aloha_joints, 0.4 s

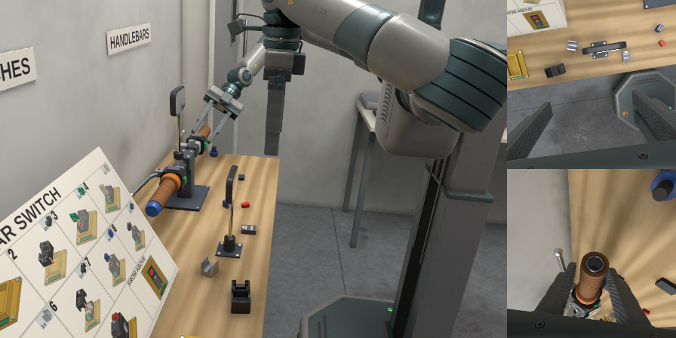R joints 107 40 -131 107 -62 7 116, 668 -77 112, 35 71 -61, -87 -1 -50, 49. L joints 139 76 -113 121 113 -105 46, 417 436 297, 0 0 -100, 0 -100 0, 128. Torso joints 709. Base. Camera 388 1213 553, 8 -92 -39, -99 -11 6
[2.427, 1.320, -1.972, 2.115, 1.971, -1.833, 0.807, 1.00, 1.873, 0.701, -2.281, 1.868, -1.084, 0.117, 2.026, 0.39, 0.709, 0.000, 0.000, 0.000]

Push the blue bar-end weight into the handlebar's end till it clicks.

[2.395, 1.284, -1.965, 2.146, 1.967, -1.779, 0.755, 0.93, 1.896, 0.756, -2.268, 1.901, -1.081, 0.155, 2.009, 0.39, 0.709, 0.000, 0.000, 0.000]
